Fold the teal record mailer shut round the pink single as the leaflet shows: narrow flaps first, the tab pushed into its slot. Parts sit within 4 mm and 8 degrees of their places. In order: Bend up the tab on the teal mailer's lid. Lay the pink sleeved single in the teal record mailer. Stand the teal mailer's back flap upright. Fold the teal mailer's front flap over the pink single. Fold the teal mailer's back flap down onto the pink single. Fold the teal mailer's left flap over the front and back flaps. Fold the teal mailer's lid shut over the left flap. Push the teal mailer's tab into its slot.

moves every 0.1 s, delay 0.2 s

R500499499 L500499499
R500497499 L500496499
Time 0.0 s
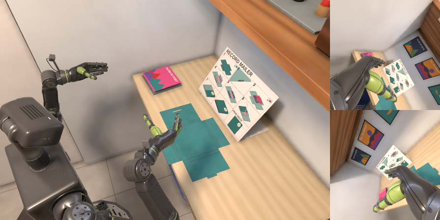C549 R495668389485499599597520515096t515488623i521606624m504606625r487607622l472604602e505724301 L423686473597502477478483404096t515512623i521394624m504394625r487393622l472396602e349755457

R500490499e500491500 L500490499e500491500
R499482499e500483500 L500482499e500483499
R499475499e500476501 L499475499e500476501
R500474499e501475502 L499473499e499474503
R500474499e501475501 L500474499e499475503
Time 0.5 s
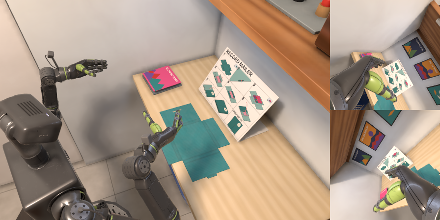C549 R495662389485499599597520515096t515488623i521606624m504606625r487607622l472604602e505720301 L423680473597502477478483404096t515512623i521394624m504394625r487393622l472396602e349751457

R500476499e500477500 L500477499e500478501
R500479499e500479500 L500478499e501480500
R499482499e499483498 L500482499e501483497
R499489498e498490497 L499489499e501490493
Re498496498 L499496498
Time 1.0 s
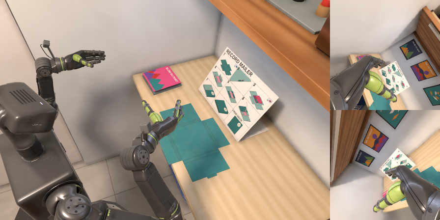C549 R495650389485499599597520515096t515488623i521606624m504606625r487607622l472604602e505707302 L423668474597502477478483404096t515512623i521394624m504394625r487393622l472396602e349738458

hold
hold
R499498499
hold
B502504494
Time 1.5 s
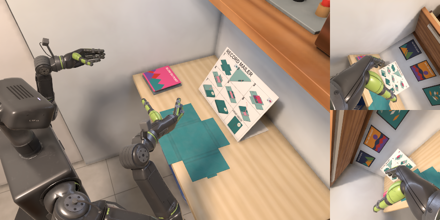C549 R495648389485499599597521515096t515488623i521606624m504606625r487607622l472604602e505704301 L423667473597502477478483404096t515512623i521394624m504394625r487393622l472396602e349736457

B508512480
B515523462
B521533448
B525538439
B526539438
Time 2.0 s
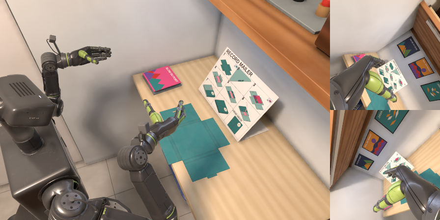C549 R497648387492499600598520508096t515488623i521606624m504606625r487607622l472604602e502704301 L432666477595503470470484406096t515512623i521394624m504394625r487393622l472396602e355735465

B523535444
B518526457
B510515475
hold
hold
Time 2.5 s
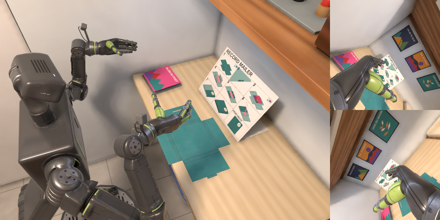C549 R504648390512500599597521488096t515488623i521606624m504606625r487607622l472604602e488704300 L458667490587502451452483414096t515512623i521394624m504394625r487393622l472396602e381735493

hold
hold
hold
hold
hold
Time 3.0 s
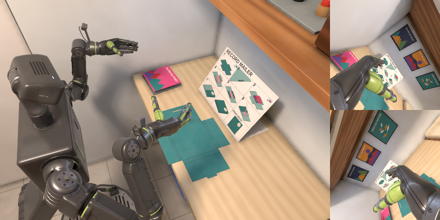C549 R503648387512499599597520488096t515488623i521606624m504606625r487607622l472604602e489704301 L457666488587503451452483414096t515512623i521394624m504394625r487393622l472396602e381735493

hold
hold
hold
R498500501500499501500
R496501504501496502500
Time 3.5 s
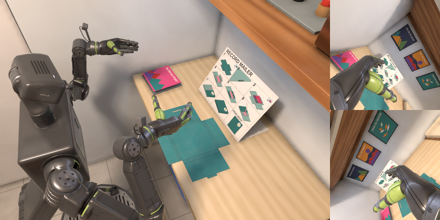C549 R503648388512499599597520488096t515488623i521606624m504606625r487607622l472604602e489704301 L457666489587502451452483414096t515512623i521394624m504394625r487393622l472396602e381735493

R493502508502493504500e499502500
R491503510503491507500e499502499
R487503512505488509500e498502500 L499499499
R484503514506485512500e499505501
R482502515507483514500e499506501
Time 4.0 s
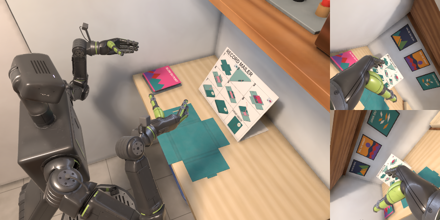C549 R500650392501496600596528500096t515488623i521606624m504606625r487607622l472604602e489705301 L457666489587502451452483414096t515512623i521394624m504394625r487393622l472396602e381735493

R479500515509482517500e498506501
R478497514510480520500e498506501
R477494512512479523500e497507501
R479489508514478527500e497509501
R483484504515478531500e497509501
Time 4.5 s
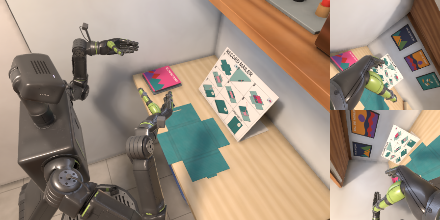C549 R489649401472476593577553537096t515488623i521606624m504606625r487607622l472604602e488708302 L457667489587502451452483414096t515512623i521394624m504394625r487393622l472396602e381735493

R489480500517479534500e497510501
R496476496518479538500e496511501
R506475491519480541500e495511502
R519475488519482544500e495511502
R532478487519484547500e495512502
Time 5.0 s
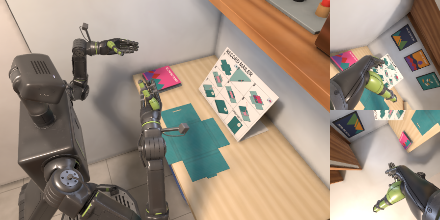C549 R483637401471429564515563576096t515488623i521606624m504606625r487607622l472604602e486713303 L457666489587502451452483414096t515512623i521394624m504394625r487393622l472396602e381735493

R545484486519485549500e495512502
R556494485519487552500e494512502
R565506486518490554500e494513502
R570520488517492554500e494512502
R571535491516493554500e493513502
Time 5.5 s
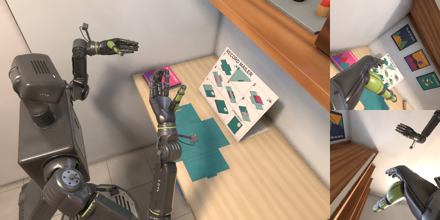C549 R508629392535412532453513587096t515488623i521606624m504606625r487607622l472604602e484718304 L457667489587502451452483414096t515512623i521394624m504394625r487393622l472396602e381735493

R570550494514495555500e493511502
R563562496512496554500e494509502
R554573498510497553500e494510501
R543579499509499552500e494510501
R530583501507500550500e494509501
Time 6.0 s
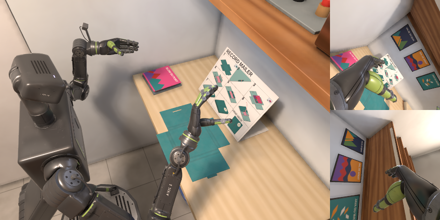C549 R547657388594475521468443576096t515488623i521606624m504606625r487607622l472604602e480724304 L457667489587502451452483414096t515512623i521394624m504394625r487393622l472396602e381735493

R518584502505500547500e494508501
R507581502503500544500e494507501
R498576501502500541500e495506501
R490569501502500538500e495506500
R485562500501500535500e496505500
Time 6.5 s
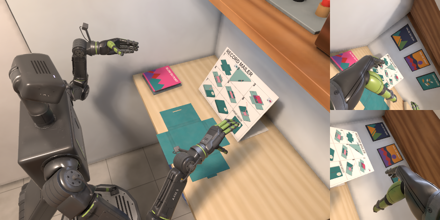C549 R559704389581554523527431567096t515488623i521606624m504606625r487607622l472604602e477729305 L457666489587502451452483414096t515512623i521394624m504394625r487393622l472396602e381735493

R482552500500500530500
R481542499499500525500
R482534499499500521500
R485525498499500517500
R488518499499500512500
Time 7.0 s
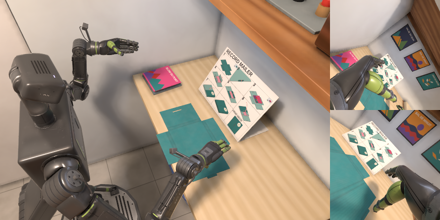C549 R549735390539589524561455566096t515488623i521606624m504606625r487607622l472604602e475732305 L457667489587502451452483414096t515512623i521394624m504394625r487393622l472396602e381735493

R491510499499500507500
R495504499500500504500
hold
R500499499
hold
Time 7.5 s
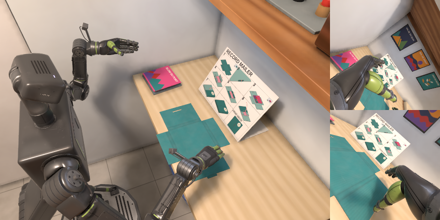C549 R544743389524594524567466566096t515488623i521606624m504606625r487607622l472604602e474733305 L457667489587502451452483414096t515512623i521394624m504394625r487393622l472396602e381735493

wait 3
R499498499
hold
R499498498
hold
hold
L509510496507503502500
L518522493514506505500
L522527491517507506500
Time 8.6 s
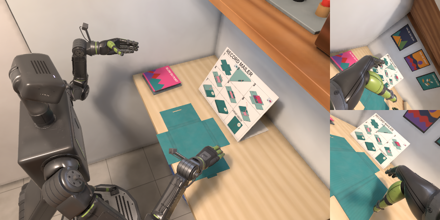C549 R544743389524594524567466566096t515488623i521606624m504606625r487607622l472604602e474732305 L457667489587502451452483414096t515512623i521394624m504394625r487393622l472396602e381735493

L522527491518507506500
L522526491518506506500
L522526491518506506500
L523526491517507506500
L523527491517507506500
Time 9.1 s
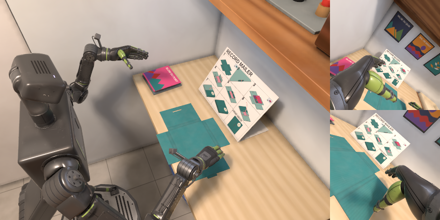C549 R544743389524594524567466566096t515488623i521606624m504606625r487607622l472604602e474732305 L468681485579526445442503418096t515512623i521394624m504394625r487393622l472396602e379738490

L522527491517507506500
L522526490518507506500
L522525490518506506500
L522526490517506505500
L523526489517507505500
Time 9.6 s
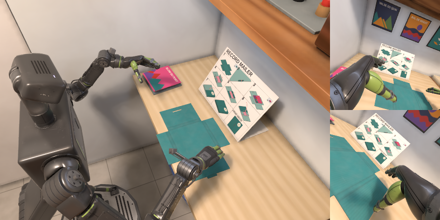C549 R544743389524594524567466566096t515488623i521606624m504606625r487607622l472604602e474732305 L480697480568552448431522431096t515512623i521394624m504394625r487393622l472396602e379736493

L523527489517507506500
L522526490517506506500
L522526489517507506500
L523527489517507505500
L523527489518507505500
